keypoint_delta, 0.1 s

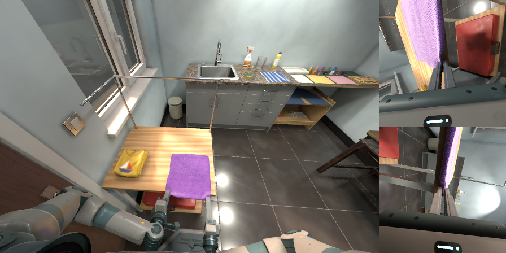R 105 816 212, 7 22 97, 2 -97 22, 9. L -129 815 247, 5 62 79, -4 79 -62, 8. Base. Head 4 45. Camera 1629, 0 71 71, 100 0 0

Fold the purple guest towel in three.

R500505499500495501500504499 L500501500500496502500503497 B500500500 E500500
